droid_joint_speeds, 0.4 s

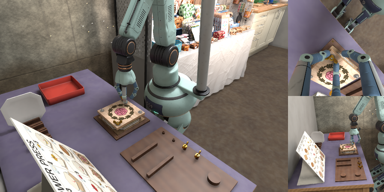R joints -9 -9 140 -3 37 -93, 253 40 63, 0 -1 -100, -26 97 -1, 35, tips 0 -26 147, 22 13 146, -22 13 146. Torso joints 149. Base. Camera 690 650 560, -56 -62 -54, -75 66 1

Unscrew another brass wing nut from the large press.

[-0.08, 0.10, -0.13, -0.02, 0.03, 0.10, 0.67, 0.000, -0.013, 0.000, 0.005, 0.003, 0.000, -0.006, 0.003, -0.001, 0.000, 0.000, 0.000, 0.000]
